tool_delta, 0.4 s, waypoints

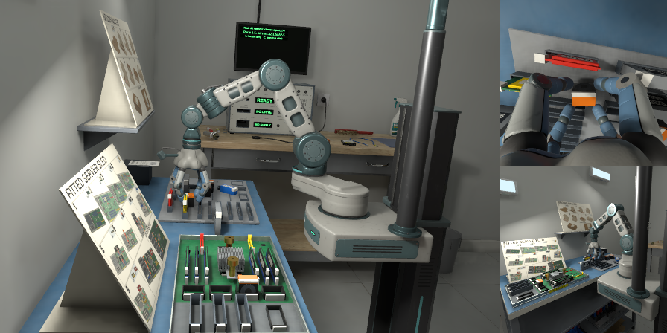R -171 438 1441, 0 100 0, 50 0 87, 55, tips 0 -37 158, 38 0 157, 0 37 158, -37 0 158. Base. Camera 486, 1 22 97, 100 -7 0

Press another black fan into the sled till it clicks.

R500500500500500499488t500506500i495500500m500493500r505500500 B500500500
